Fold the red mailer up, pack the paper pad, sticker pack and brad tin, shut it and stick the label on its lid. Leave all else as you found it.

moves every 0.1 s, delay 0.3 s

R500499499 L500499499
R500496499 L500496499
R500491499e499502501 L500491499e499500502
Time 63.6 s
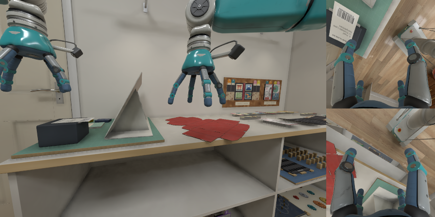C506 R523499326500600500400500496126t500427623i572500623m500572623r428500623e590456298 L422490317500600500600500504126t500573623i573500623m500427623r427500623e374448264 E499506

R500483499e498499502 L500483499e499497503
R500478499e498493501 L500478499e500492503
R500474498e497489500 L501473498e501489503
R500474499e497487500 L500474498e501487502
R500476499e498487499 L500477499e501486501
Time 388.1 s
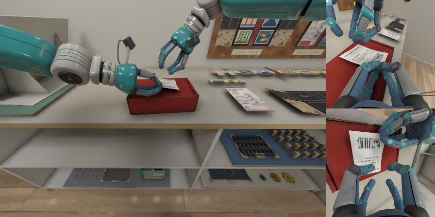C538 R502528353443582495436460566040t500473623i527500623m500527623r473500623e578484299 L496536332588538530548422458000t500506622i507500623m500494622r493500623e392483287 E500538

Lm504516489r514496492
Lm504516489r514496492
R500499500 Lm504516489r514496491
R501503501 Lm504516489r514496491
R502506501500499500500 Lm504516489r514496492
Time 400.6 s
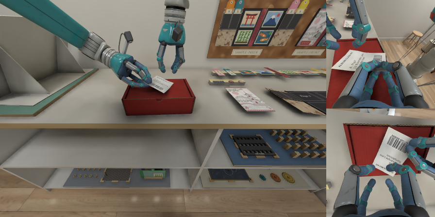C538 R505528351494600500426496567037t500475623i525500623m500525623r474500623e561472301 L488535336584543466513424437001t500508622i507500623m500493623r493500623e423468300 E500538

hold
hold
L502494498500499500500
L504490498500497500500
L505490498500494500500
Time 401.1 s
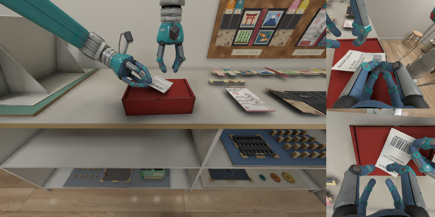C538 R506528351501600500425500567037t500475623i526500623m500525623r474500623e557470300 L488535336584543466513424437001t500508623i507500623m500493623r493500623e423468300 E500538

L505493496500492500500
L505495495500491500500
L505497496500490500500
L506498496500489500500
L507498496500489500500
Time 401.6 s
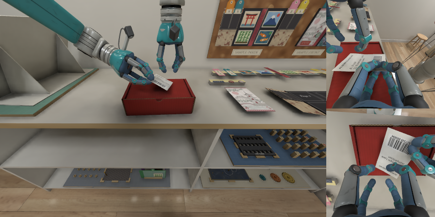C538 R505528351500600500425500567037t500475623i526500623m500525623r474500623e557470300 L490531335587543474519424438001t500508623i507500623m500493623r493500623e420462300 E500538

L506499496501489500500
L505501496501489500500
L505502496500489500500
L505503497500490500500
L504505498
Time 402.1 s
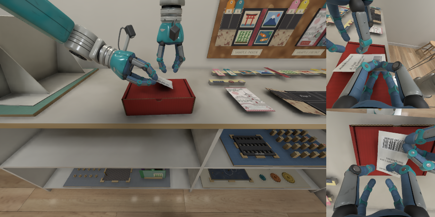C538 R506528351500600500425500567037t500475623i526500623m500525623r474500623e557470300 L493531334590543492531424443001t500508623i507500623m500493623r493500623e413458298 E500538

L501508499
L500506499500500499500t500495497i491500495m500512493
hold
hold
R500498499
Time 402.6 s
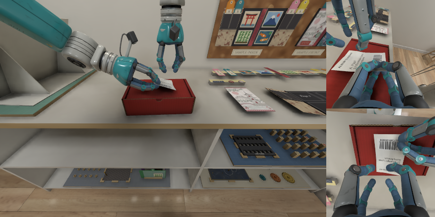C538 R506528351500600500425500567037t500475623i526500623m500525623r474500623e557470300 L495535334590543502537424447001t500508623i507500623m500493623r493500623e409460297 E500538

hold
hold
L500498498
hold
hold
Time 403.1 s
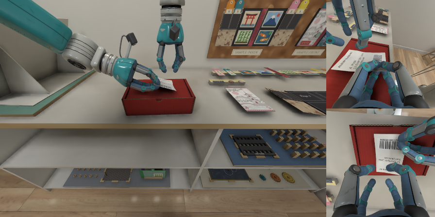C538 R506528351500600500425500567037t500475623i526500623m500525623r474500623e557470300 L495535334591542502537424447001t500508622i507500623m500493623r493500623e409461297 E500538

hold
R495504499
R491510498500501500500
R489514498
R490515499 Lt500496498i493501496m500510494r509501495
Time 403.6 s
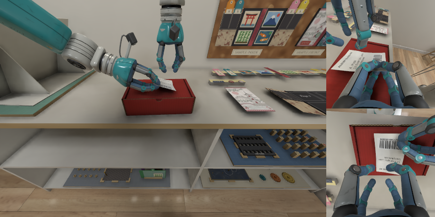C538 R505528351500600500425500567037t500475623i526500623m500525623r474500623e557470300 L495535333591542502537424447001t500508622i507500623m500493623r493500623e409461297 E500538

R494513499 Lt500499499i498500499m500503498r503500498
R498511499 Lt500501500i501500500m500499500r499500500
R500509499 Lt500502500i502500500m500498500r498500500
R500507499 Lt500503500i503500500m500497500r497500500
R500506499 L500498499t500504500i505500500m500496500r495500500
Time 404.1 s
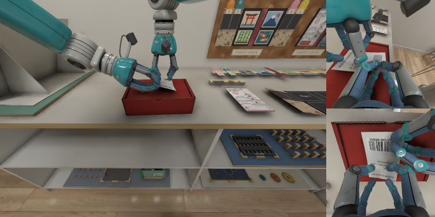C538 R501536351500600500426500567037t500475623i526500623m500525623r474500623e550474298 L495535333591542502537424447003t500508623i508500623m500492623r493500623e409461297 E500538

R500506498 Lt500508500i512500500m500490500r487500500
R500505498 Li514500501r487500500
R499503499 Lt500505500i514500501m500494500r488500499
R499502498i502500501 Li513500502r491500500
Ri503500501 Li512500502
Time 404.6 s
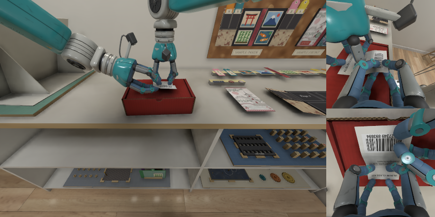C538 R501540351500600500426500567037t500475623i524500623m500525623r474500623e549476297 L495535333591542502537424447017t500515623i512500622m500485623r485500623e408461297 E500538

Rm500501501
Ri504500501 Li510500502r499500500
Rr499500501 Li510500503r501500500
Lr502500500
R499498498i505500500m500502501 Li510500503r503500500
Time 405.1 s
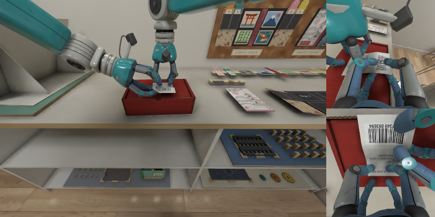C538 R501540351500600500426500568037t500475623i524500623m500525623r475500623e549477297 L495535333591542502537424447024t500518623i518500621m500481623r476500623e408461297 E500538

R500494499r498500501 Li509500503r504500501
R501488500
R503482501i506500501r499500500e506487504 Lr503500501
R504479503m500499500r501500500e506486503 Lr503500500
R505480504i507500501 Li505500502
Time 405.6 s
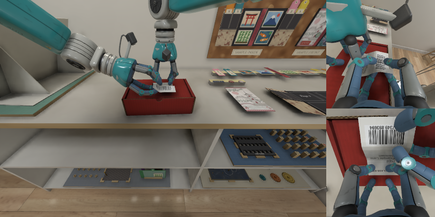C538 R502539352501600500427501568038t500475623i523500623m500526624r474500624e548476297 L495534333591542502536424446024t500519623i521500623m500481623r479500623e408461297 E500538

R504486503i504500500 Li502500501
Ri499500500 Li495500499
Ri496500500 Li493500498
Li493500498
R502499499 Lt500498501i494500499m500503500r505500500
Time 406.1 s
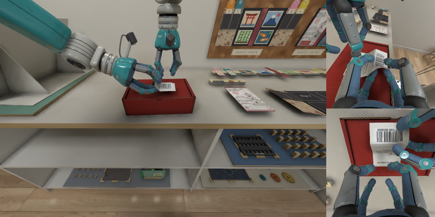C538 R504532354500600500426500567037t500475623i530500624m500525624r475500624e550471299 L495534333591542502537424447024t500519623i526500625m500481623r482500623e408461297 E500538

R510498496 L500500499t500496501i494500500m500505500r506500500
R520497493 L499500498t500496500i497500500m500505500r506500500
R527499488 L499501498t500494500i501500500m500505500r506500500
R527503484 L499501499t500494500m500505500r506500500
R520509484 L499501499t500495500m500505500r506500500
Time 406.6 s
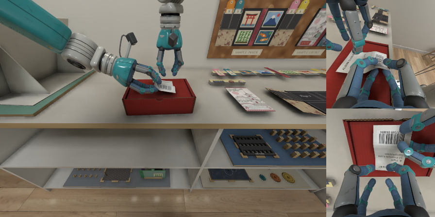C538 R506531353501600500426500567037t500475623i526500624m500525624r475500624e554471299 L495535333591542502537424447019t500516624i517500624m500484623r486500624e409461297 E500538

R512513488 L499500499t500494500m500506500r507500499
R505514493 L498499499t500494500m500506500r501500499
R501513497 L497499499t500500499m500506500
R500510499 Lt500497498i496500498m500504498r506500497
R500508500 L499498499t500491495i487500494m500512492r516500492
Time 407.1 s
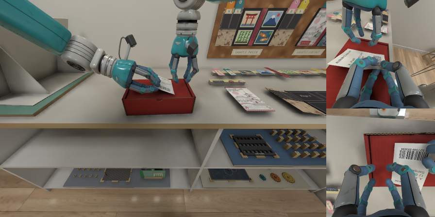C538 R517536346500600500426500567037t500474623i526500624m500525624r475500624e573474301 L494536333591542502537424447004t500508624i519500624m500491624r492500624e408462297 E500538

R500506500 Lt500487493i483500491m500516488r520500488
R500505499
Ri500500499m500501500r499500500 Lt500488493i493500497
Li495500498
Lr519500488
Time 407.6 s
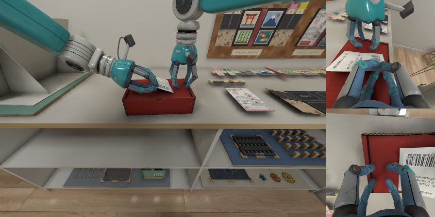C538 R517540347500600500426500567037t500474623i526500624m500525623r475500623e573477301 L493536333591542502537424447000t500506623i509500619m500494622r493500623e408462297 E500538

Rm500502501 Lt500488493i494500497m500516490
Lt500487492i493500496r520500487
R500499499 Lm500517489r521500487
R500493499r498500501 Lr521500486
R499487497m500502501 L500497500i492501496m500518488
R498482495r499500500 L500495499t500486491i492501496r522501485
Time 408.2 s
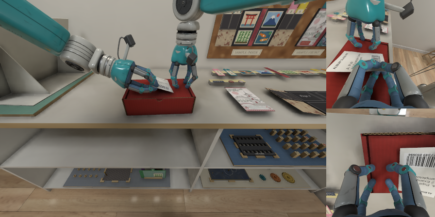C538 R517541347500600501426500567037t500474623i525500623m500525622r475500622e573477301 L493536333591542502537424447000t500506623i509500619m500494622r493500623e408462297 E500538

R496485491m500499500r501500500e503490501 L502494499500502500500i492501496
R494490489r501500500 L504495500500505500500i492501495m500519487r523501484
R492495488 L505497500500507500500i491501495r523501484
R491497489 L505499500500506501500i491501495r524501483
R493499491 L503501499500504501500t499485491i491501495m500520486r524501483
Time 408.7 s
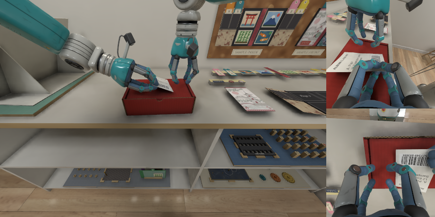C538 R516535344500600500426500567038t500474623i526500623m500526623r474500623e574474301 L494535333591542501536423447000t500506623i509500619m500494622r494500623e408461297 E500538

R495500493 L501503499t499488493i492501496m500516489r520501487
Lt500495498i497500499m500507497r508500496
R499500498 L500500501t500501500i501500500m500499500r499500500
Lt500502500i502500500m500498500r498500500
Lt500503499i503500499m500497499r497500499
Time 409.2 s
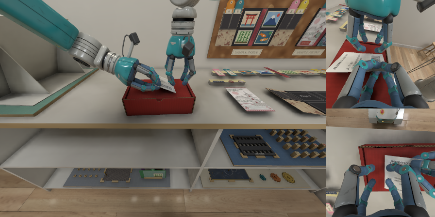C538 R512535340500600500426500567037t500474623i526500623m500525623r474500623e574473301 L496535333590543493532424444000t500506623i508500619m500494622r494500623e413461299 E500538

R500498499 L500499500t500504499i504500500m500497499r496500499
Lt500508500i509500502m500494500r491500500
L501498500t500506500i509500503m500494501r491500500
Li505500503m500495501r492500500
Li501500502
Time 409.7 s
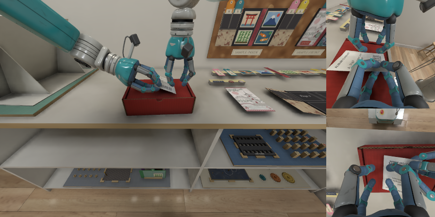C538 R512535339500600500426500567037t500474623i526500623m500525623r474500623e574474301 L496536334590543493532424444005t500509623i511500619m500491622r490500623e414461299 E500538

Li497500501
hold
Lr501500500
R499500498 L500498500
R498501497 L501497501r502500500
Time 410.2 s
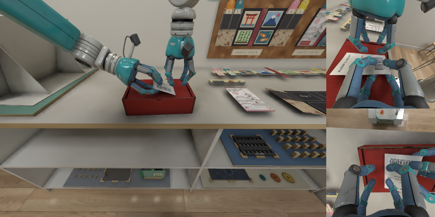C538 R512535339500600500426500567037t500474623i526500623m500525623r474500623e574474301 L496536334590543493532424444017t500515623i518500623m500485623r481500623e414461299 E500538

R498503497 L502497502r502500500
R499504499 L503499502r502500500
R500505499 L502500501r502500500
R500506499 L501500500
R500506499
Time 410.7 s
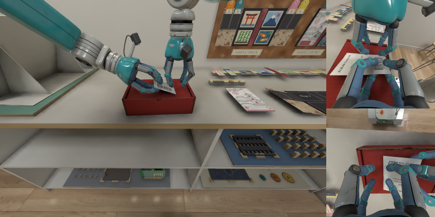C538 R512536339500600500426500567037t500474623i526500623m500525623r474500623e573474301 L496535335590543493532424444017t500515623i516500623m500485623r482500623e415461299 E500538

R500506499 Lr501500500
R500506499 L501499499
R500506499 L502500499
R500505499
R501506499
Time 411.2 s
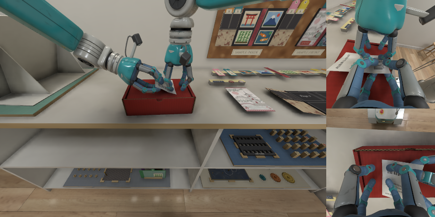C538 R511540339500600500426500567037t500474623i526500623m500525623r474500623e573476301 L497536335590543493532424444017t500515623i516500623m500485623r484500623e416462299 E500538

R501506499m500501501
Rm500502501
Ri500500501
hold
hold
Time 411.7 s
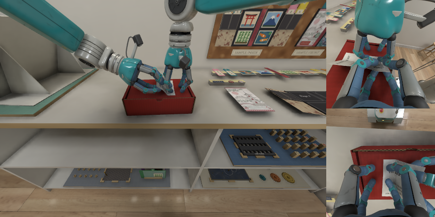C538 R511541339500600501426499567036t500474623i526500623m500524622r475500623e573477301 L498536335590543493532424444017t500515623i516500623m500485623r485500623e416462299 E500538

Rm500503502
Rr499500501 L499498500r499500501
L497498499
L496499499
Ri499500500m500504502 L495499498r499500500
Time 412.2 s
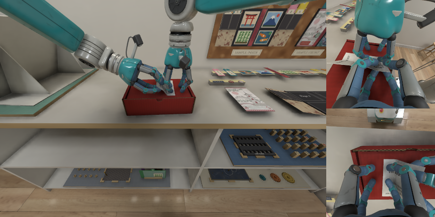C538 R511541339500600501426499567036t500474623i526500623m500524622r475500623e573477301 L498536335590543493532424444017t500515623i516500623m500485623r485500623e416462299 E500538

L495499498
R501506499 L494498498
Rm500505502 L494498498r499500499
L494498498
L494499498r500500499
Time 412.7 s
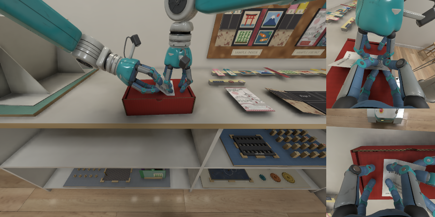C538 R511541339499600501426499567036t500474623i526500623m500524623r475500623e573477301 L496536335590543494532424444017t500515623i516500623m500485623r484500624e415462299 E500538

L495499499
Rm500506503 L497499499
hold
hold
Rm500507503r498500501
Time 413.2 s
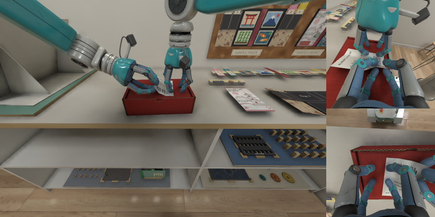C538 R511541339500600501426499567036t500474623i525500623m500524622r475500623e573477301 L493536334590543493532424444017t500515623i516500623m500485623r484500623e412461299 E500538

Ri501500500
Rr498500502
hold
Rm500508503 L500500501
hold
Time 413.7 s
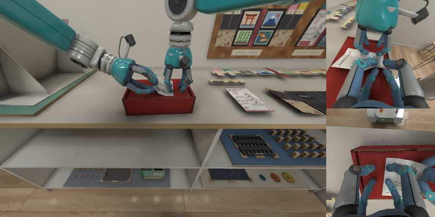C538 R511541339500600501426499567036t500474623i525500623m500524623r475500623e573477301 L493536334590543493532424444017t500515623i516500623m500485623r484500623e412461298 E500538

hold
Lr500500501
Rm500509503
Rr497500501
L497499500
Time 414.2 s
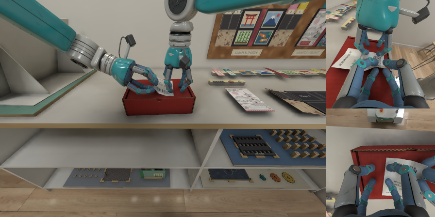C538 R511541339500600501426499567036t500474623i526500623m500524623r475500623e573477301 L493536334590543493532424444017t500515623i516500623m500485623r484500623e412461299 E500538

L494499500
Rm500510503 L493499500
L492499499
L491498499
L490497500
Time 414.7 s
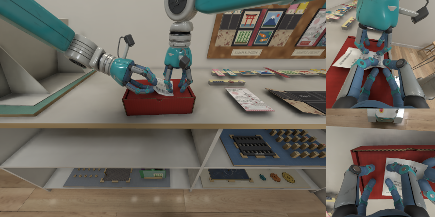C538 R511541339500600501426499567036t500474623i526500623m500524623r475500623e573477301 L491536334590543493532424444017t500515623i516500623m500485623r484500624e412461298 E500538

Rm500511503
Rr497500501 L498499500
hold
Rr496500501
R501505499 L499498501
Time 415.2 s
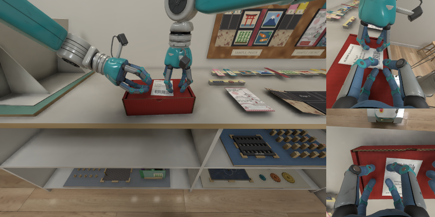C538 R511541339500600501426499567037t500474623i526500623m500525623r475500623e573477301 L487535334590543493532424444017t500515623i516500623m500485623r484500624e409460298 E500538

R501496499m500512503 L496496500
R499487499 L493494500
R490487499499504500500r499500500 L492492499
R482493499500507500500m500495499r502500499 L490491497500499499500t500505501i504500501m500495500r496500500
R477499499500506500500m500491498r503500499 L483488493500496499500t500513501i513500501m500487500r487500500
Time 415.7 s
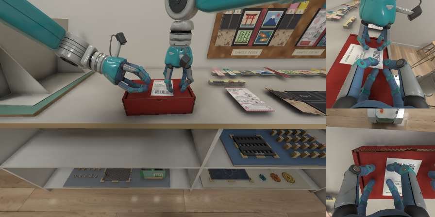C538 R511540339500600500426500567043t500474623i526500623m500531625r472500624e573477300 L486535334590543493532424444017t500515623i516500623m500485623r484500624e408460297 E500538

R478501499m500491498 L477486489500493500500t500519500i519500500m500481500r481500499
R486505499 L474484486500491500500r485500500
R495509499 L474484485500491500500
R500511499 L475484485500491500500r496500500
R501509499 L475484486500491500500
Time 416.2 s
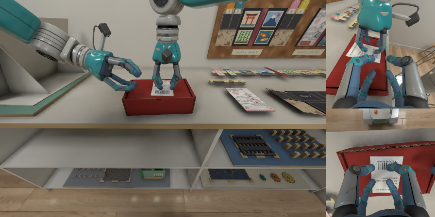C538 R502538339500600500431500573039t500474623i526500623m500527624r474500623e564476300 L478529331591543500536423447046t500531623i529500623m500471623r471500623e400454293 E500538

R501508498 L474484486500491500500
R501506498 L474485487500491500500
R501498498r500500501 L475485487500491500500
R501489500i499500500m500501501e499491502 L476486488500491500500
R501487508 L485490492
